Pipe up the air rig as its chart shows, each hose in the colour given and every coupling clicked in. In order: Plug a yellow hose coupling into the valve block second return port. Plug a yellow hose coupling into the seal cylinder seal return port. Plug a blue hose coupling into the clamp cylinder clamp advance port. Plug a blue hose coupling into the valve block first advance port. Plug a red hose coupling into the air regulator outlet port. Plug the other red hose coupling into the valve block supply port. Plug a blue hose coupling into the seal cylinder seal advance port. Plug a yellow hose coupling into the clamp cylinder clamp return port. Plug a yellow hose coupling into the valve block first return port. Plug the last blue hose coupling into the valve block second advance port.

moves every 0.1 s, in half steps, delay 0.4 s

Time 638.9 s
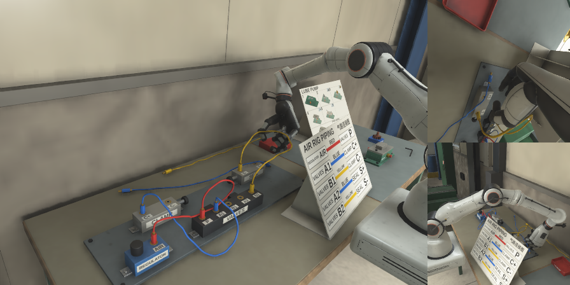C524 R561625528440554441572569490017t524539655i524594657m509561605r486557594l470556584e616529476

R503504497504524472500
R501506496506524470500
R503506494507524471500
R503506494509524473500
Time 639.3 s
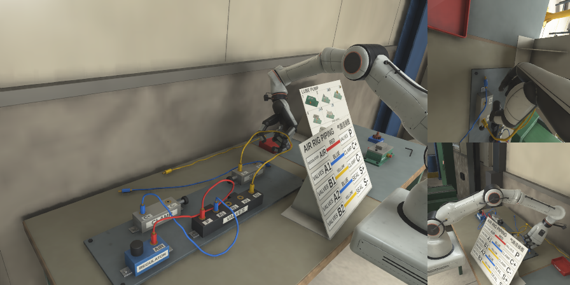C524 R562627529444567451583551475017t524539655i524594657m509561605r486557594l470556584e613531475

R504506496510524474500
R501506496510524474500
R501508496510524471500
R501508496510524471500
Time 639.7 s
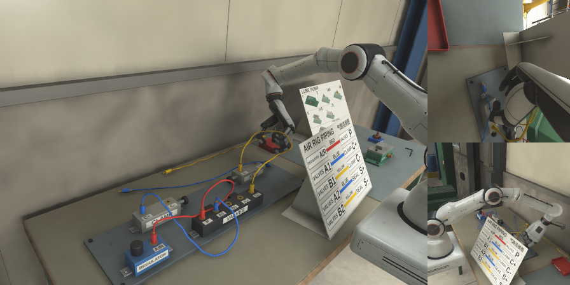C524 R563629529454582467586532460017t524539655i524594657m509561605r486557594l470556584e609530473

R500510494510524474500
R501508496510524474500
R501510496512524473500
R498510496512526473500
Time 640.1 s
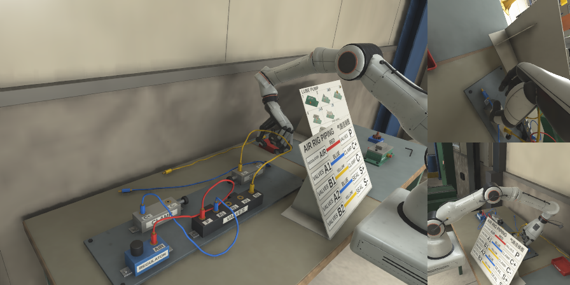C524 R564632529467593482582518446017t524539655i524594657m509561605r486557594l470556584e606531472

R500510497510526474500
R500510497510524474500
R500510497509522476500
R500508497508518480500
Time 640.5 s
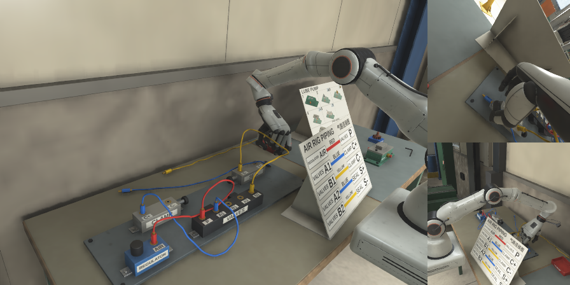C524 R564634530482598493574509434017t524539655i524594657m509561605r486557594l470556584e603533471

R501506499507512487500
hold
hold
hold
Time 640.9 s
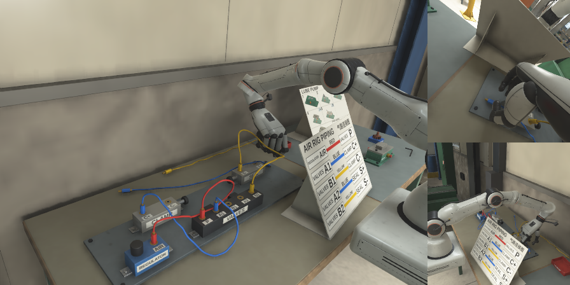C524 R565637530501600501562501422017t524539655i524594657m509561605r486557594l470556584e598540471

hold
R501508499496504504500
R503520500493508510500
R504530501492512512500
R501530501492512514500
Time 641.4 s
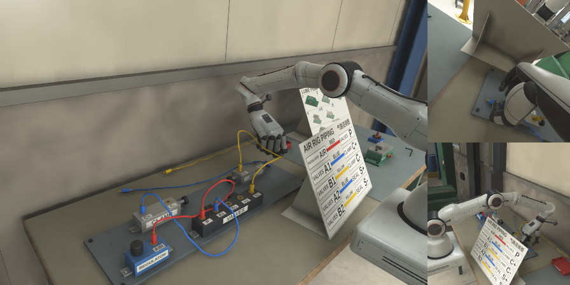C524 R565637530505600504559500419017t524539655i524594657m509561605r486557594l470556584e597543472

R499524499495508512500
R496518496496504507500
R494516495
R494514495
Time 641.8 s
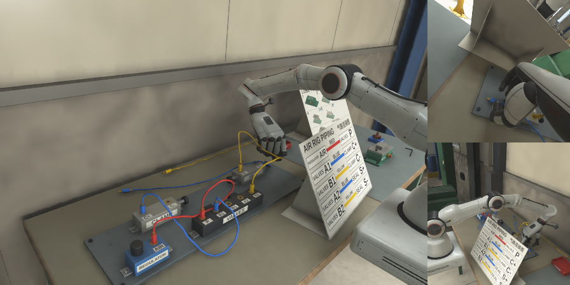C524 R565642530499600498554499416017t524539655i524594657m509561605r486557594l470556584e600547475

R493514493
R493512493
R494506495
hold
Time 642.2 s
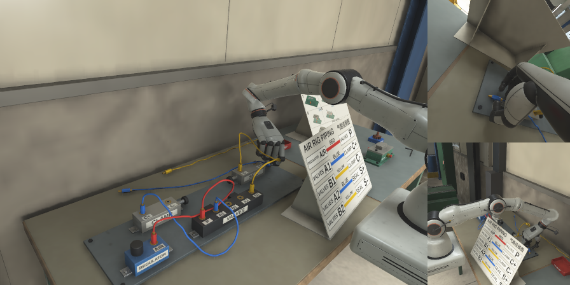C524 R564646529494600496551499414017t524539655i524594657m509561605r486557594l470556584e600550476

hold
hold
R504502498t500505500i500495500
R504506498
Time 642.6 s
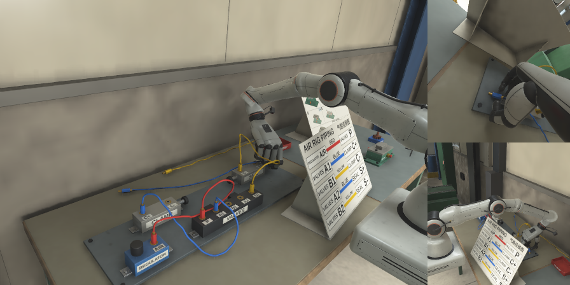C524 R562649528494600496551500414017t524539655i524594657m509561605r486557594l470556584e599551475

Ri500494500
Rt500502500i501494500
Ri501494500
Rt500502500i501494500
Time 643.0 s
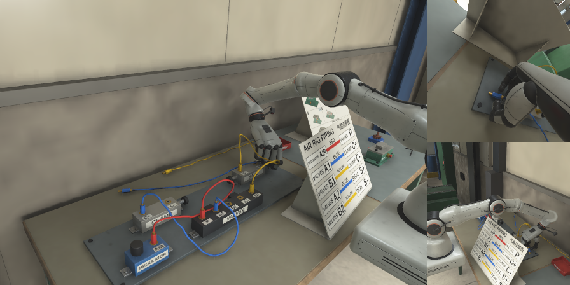C524 R562649528494600496551500414013t524542655i524592657m509561605r486557594l470556584e599551476

Rt500503500i500494500
Rt500504500i500494500
Rt500504499i501494499
Rt500503498i501495497
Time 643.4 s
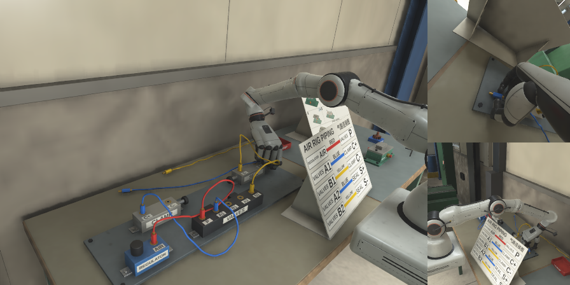C524 R563650528494600496551500414007t524545655i525585657m509561605r486557594l470556584e599551476

Rt502513494i503486492m500501497r500500497l500500497
Rt503521490i504479487m500500495r500500496l501500496
Rt503523489i504477486m499497493
Ri504478486m499498493
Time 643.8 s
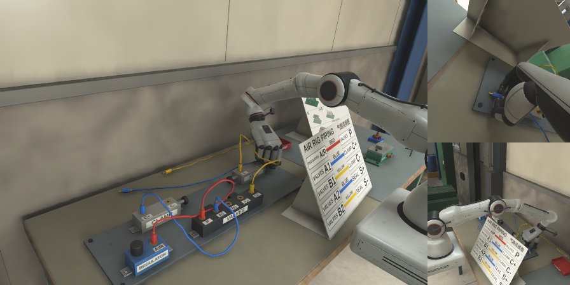C524 R563650528494600496551500414001t524548655i526580658m509561605r486557594l470556584e599551476

Rm499498493
Rm500498493
Rm500498496
hold
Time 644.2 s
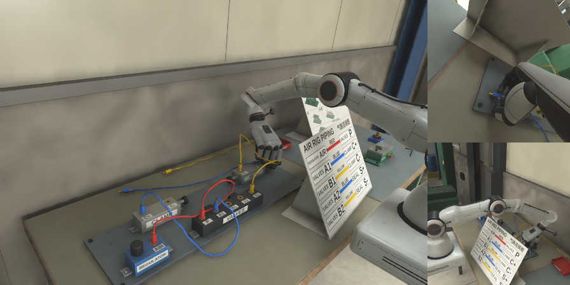C524 R563650528494600496551500414000t524550654i527578657m508560598r486557590l470556581e599551476

hold
hold
hold
hold
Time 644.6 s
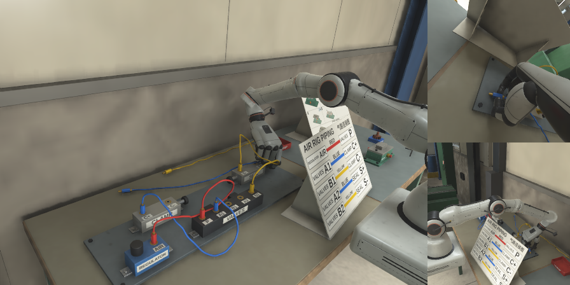C524 R563650528494600496551500414000t524550654i526578656m508558591r486557590l470556581e599551476

R503476500499504507500
R504452501495506514500
R504438501491506522500
R500440497488508527500
R494442492489510530500
R492448488487510532500
R489454485487508532500
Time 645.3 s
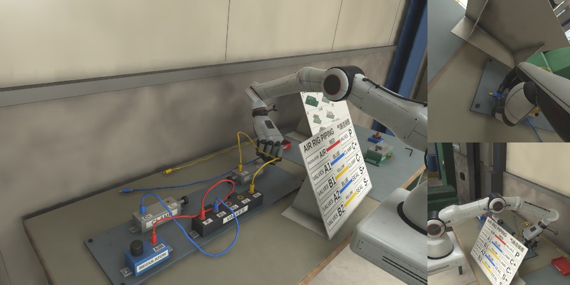C524 R562643529487599494549501413000t524550654i526578656m508558591r486557590l470556581e601547476

R488458486486508533500
R487458485486510533500
R488460484487510532500
R488462484487508532500
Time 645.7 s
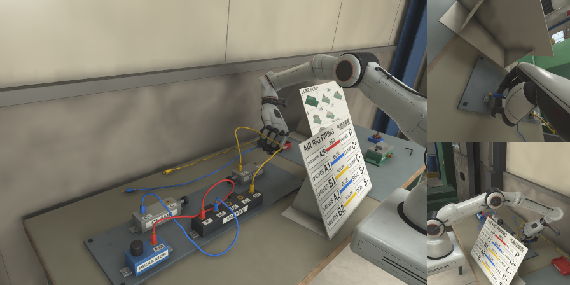C524 R560632527464593487542504409000t524550654i526578656m508558591r486557590l470556581e608537476

R488468484486508533500
R487478485486510533500
R488486484486510533500
R489498485487508532500
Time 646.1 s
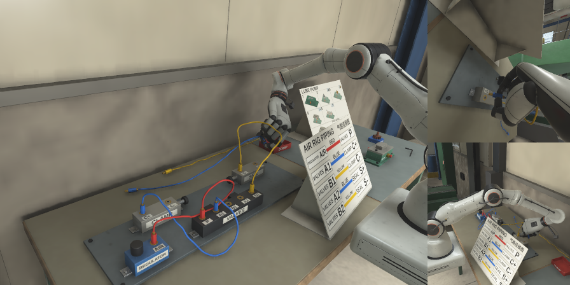C524 R555622523443580483535505406000t524550654i526578656m508558591r486557590l470556581e615530476

R490508488489508530500
R494510492491508524500
R497508492494506519500
R498504496496504510500
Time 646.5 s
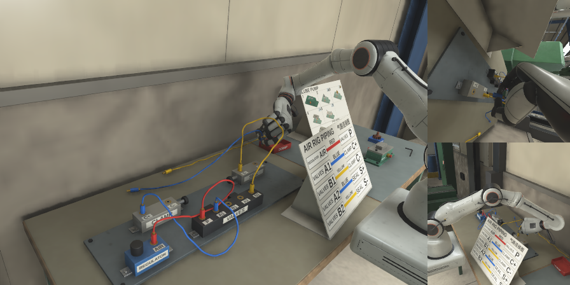C524 R551617520422559480527502404000t524550654i526578656m508558591r486557590l470556581e620528477

hold
hold
hold
hold
